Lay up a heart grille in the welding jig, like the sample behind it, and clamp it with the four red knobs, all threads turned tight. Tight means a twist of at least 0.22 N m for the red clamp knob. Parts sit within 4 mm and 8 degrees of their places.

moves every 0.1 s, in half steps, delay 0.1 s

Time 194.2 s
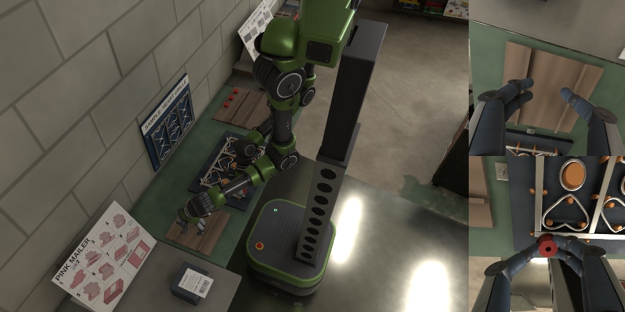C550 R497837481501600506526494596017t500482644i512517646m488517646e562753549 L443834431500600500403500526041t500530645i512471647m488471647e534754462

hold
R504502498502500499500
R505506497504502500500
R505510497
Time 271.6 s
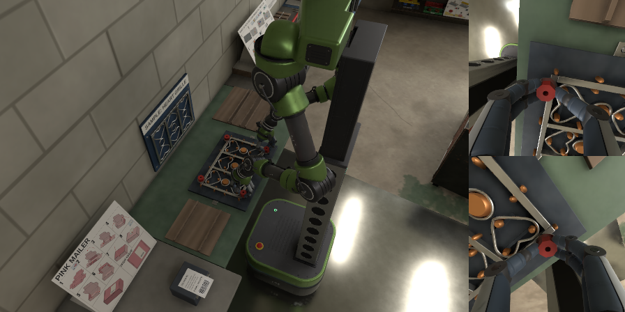C550 R528842548506600502589493546019t500481645i512517646m488517646e616746562 L497843482507600497409507540019t500519645i512483646m488482646e557742420

R499502498501524502500t500497500i500503500m500503500 Lt500502500i500496500m500496500
Rt500496500i500505500m500505500 Lt500504500i500495500m500495500
Rt500495500i500506500m500506500 Lt500505500i500494500m500495500
Rt500497500i500506499
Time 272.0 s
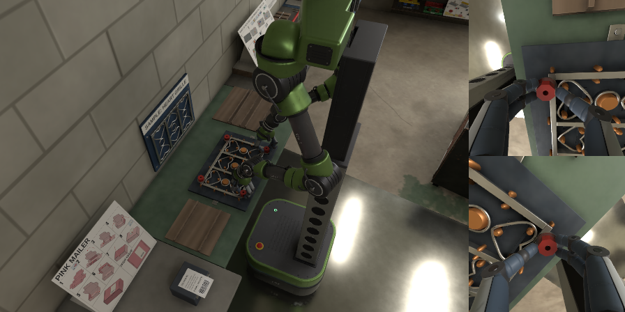C550 R528842547506600501595494531028t500477645i512522647m488521646e616745566 L497842482505600497417506555028t500523645i512478647m488478646e563742424

Rt500498501i500503500m500503500
Lt500501501
R501502502500492500500 L500504500500494500500
R503502501500474500500 L500504500500476500500
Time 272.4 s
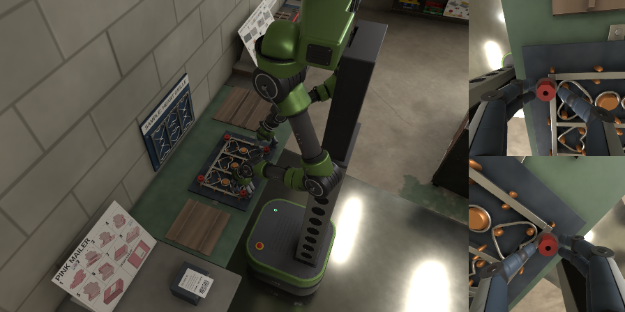C550 R528842547506600501595494532034t500474645i512526646m488525646e616745566 L497842482505600497417506555034t500526645i512475647m488475646e563742424

R502502499500454500500 L500502500500454500500
R502502499500434500500 L500502500500434500500
R499502498500418500500 L497502499500418500500
R497502497501408502500 L497502499500406500500
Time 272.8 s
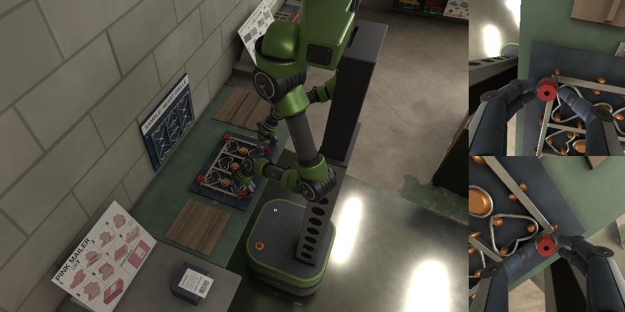C550 R529842547506600503582493558034t500474646i512526647m488525646e616746562 L497843481507600498405507529034t500526646i512474647m488475646e558742420

R497502497499392503500 L497500499500390500500
R499502498498376501500 L498500501499376503500
R500500500498366501500 L500502500498366501500
R501502502500362500500 L500502500498362501500
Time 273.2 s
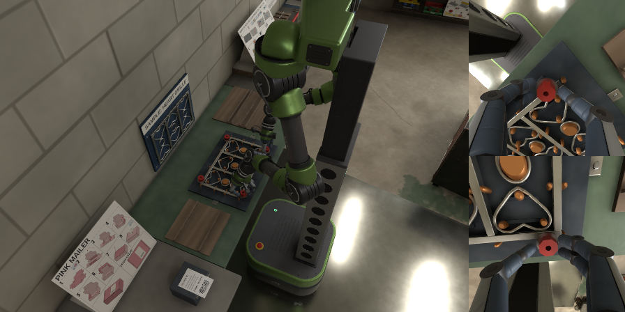C550 R529842547502600506528494596034t500474646i512526647m488525646e611748556 L497842481506600503407507464034t500526646i512474647m488475646e548745419

R503502501500362500500 L502502499499362498500
R501502502502360499500 L504502498499362498500
R503502501502360499500 L504502498499362498500
R502502504502360499500 L502502499499362498500
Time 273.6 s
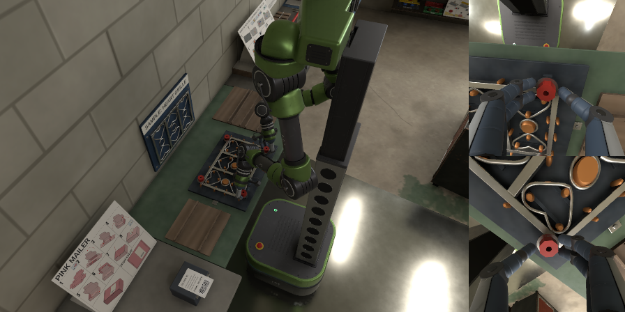C550 R529842547496600505448493585034t500474646i512526647m488525646e602752557 L497842481502600507465507407034t500526646i512474647m488475646e545749427

R503502503501362497500 L502502499499362498500
R501502502501362497500 L503502501499362498500
R501502502501362497500 L503502501499362498500
R501502502502362499500 L503502501499362498500
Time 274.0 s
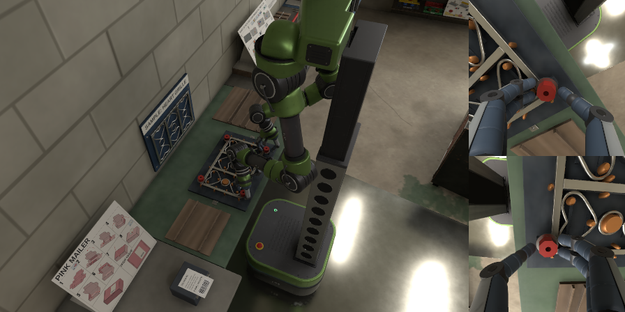C550 R529842548493600501402493518034t500474646i512526647m488525646e595754561 L498842481496600506546507412034t500526646i512474647m488475646e546751436

R499500503500362500500 L501502502499362498500
R498502501500362500500 L501502502499362498500
R498502501502362499500 L501502502500362500500
R500502500502362499500 L501502502500362500500
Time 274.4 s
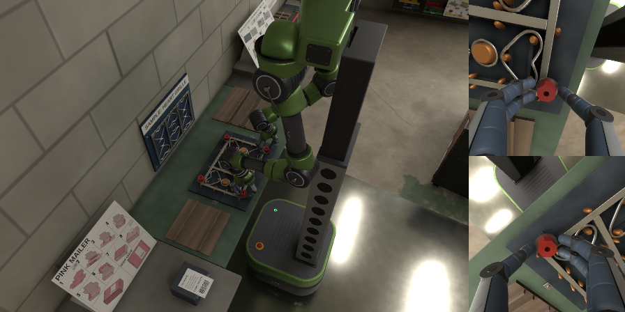C550 R529842548494600495421493439034t500474646i512526647m488525646e593754565 L498843482494600501597507475034t500526646i512474647m488475646e550752442

R500500500503362501500 L501500502500362500500
R500502500501362502500 L501500502502362499500
R498502501501362502500 L500500500502362499500
R498502501500362500500 L500502500502362499500
